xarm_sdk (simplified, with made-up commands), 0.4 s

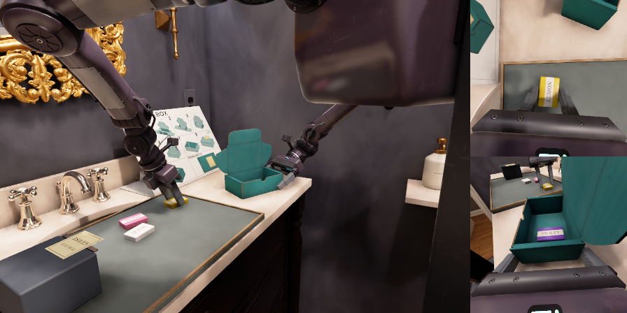R 560 -125 15, -7 87 -49, 100 8 0, 106. L 538 223 32, 16 -39 -91, -92 -38 0, 41. Base. Camera -221 409 344, 86 -44 -24, -46 -89 -3
right.set_servo_cartesian([559.7, -125.0, 14.6, 180.0, -60.5, 94.7])
right.set_gripper_position(816)
left.set_servo_cartesian([537.9, 222.5, 31.9, 179.8, -25.1, -67.3])
left.set_gripper_position(319)
base.move(0.0, 0.0, 0.0)

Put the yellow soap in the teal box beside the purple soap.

right.set_servo_cartesian([559.8, -124.8, 14.4, 179.9, -60.5, 94.7])
right.set_gripper_position(796)
left.set_servo_cartesian([537.9, 222.3, 47.9, 179.8, -25.0, -67.3])
left.set_gripper_position(281)
base.move(0.0, -0.1, 0.0)
